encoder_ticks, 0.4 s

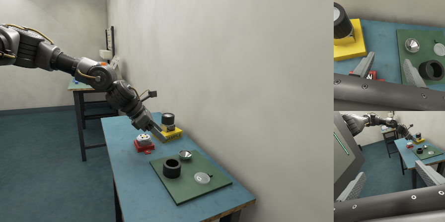R joints 53 49 -38 142 -44 17 -91, 331 -69 306, -15 96 -22, 99 15 -2, 110. L joints 101 91 -121 102 -27 -10 -85, 503 612 83, 68 0 -73, 1 -100 1, 64. Torso joints 699. Camera 385 27 391, 22 92 -34, 98 -21 5
2650,2611,1615,3665,1545,2245,1012,110,3195,3088,670,3210,1742,1932,1082,64,699

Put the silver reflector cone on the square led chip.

2651,2611,1615,3664,1545,2245,1012,110,3110,2972,643,3151,1945,1995,1026,64,699
